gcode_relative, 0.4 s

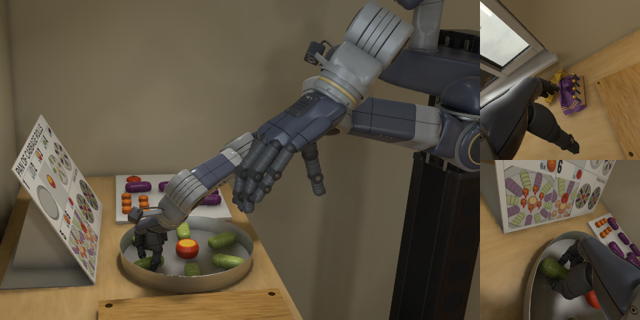R 610 -126 24, 0 0 -100, 27 -96 0, 12, tips 15 28 124, 15 65 125, 7 45 63, -10 43 56, -22 42 51. L 580 380 386, 0 0 -100, -100 0 0, 96, tips 15 12 123, 21 -106 124, 4 -106 125, -13 -107 122, -28 -104 102. Base. Camera 946 1009 675, -41 -85 -32, -91 42 5

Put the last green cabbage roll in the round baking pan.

T1 G91 G1 X-0.2 Y-1.0 Z-3.0 A0.0 B0.0 C0.0 S0.4
